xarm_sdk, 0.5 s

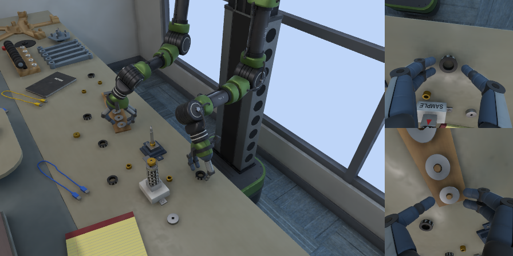R 536 -70 26, 0 0 -100, -89 46 0, 48, tips 0 -33 131, 12 32 132, -12 33 132. L 426 356 27, -1 0 -100, -1 100 0, 49, tips 0 33 146, 12 -33 146, -12 -33 146. Base. Camera 908 947 848, -46 -62 -63, -81 59 1
right.set_servo_cartesian([535.8, -70.0, 26.2, 180.0, -0.2, -117.2])
right.set_gripper_position(326)
right.move_thumb(0.0, -33.1, 130.9)
right.move_index(11.5, 32.1, 131.8)
right.move_middle(-11.5, 32.5, 132.2)
left.set_servo_cartesian([425.7, 355.8, 27.3, -179.9, -0.4, -179.7])
left.set_gripper_position(330)
left.move_thumb(0.0, 33.2, 145.5)
left.move_index(11.5, -32.9, 146.3)
left.move_middle(-11.5, -32.9, 146.3)
base.move(0.0, 0.0, 0.0)

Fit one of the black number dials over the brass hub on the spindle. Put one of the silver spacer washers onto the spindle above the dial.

right.set_servo_cartesian([535.6, -69.6, 15.8, 180.0, -0.1, -117.2])
right.set_gripper_position(218)
right.move_thumb(0.0, -24.5, 129.4)
right.move_index(11.5, 23.7, 130.5)
right.move_middle(-11.5, 23.8, 130.9)
left.set_servo_cartesian([425.2, 356.1, 17.1, -179.9, -0.3, -179.7])
left.set_gripper_position(221)
left.move_thumb(0.0, 23.8, 145.6)
left.move_index(11.5, -24.9, 146.3)
left.move_middle(-11.5, -24.9, 146.3)
base.move(0.0, 0.1, 0.0)
